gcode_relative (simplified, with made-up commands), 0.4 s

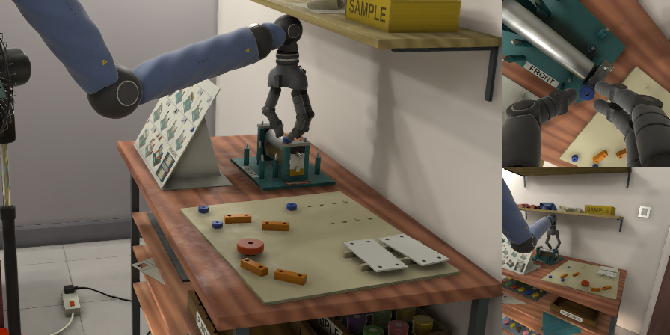R 829 -574 910, -1 -6 -100, -8 -99 6, 25, tips 0 -25 176, 15 23 178, -15 23 178. Base. Camera -1007 -1558 1464, 82 49 -30, 52 -85 4

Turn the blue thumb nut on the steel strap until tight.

G91 G1 X-2.7 Y-0.9 Z0.5 A0.2 B0.2 C44.9 S24.9
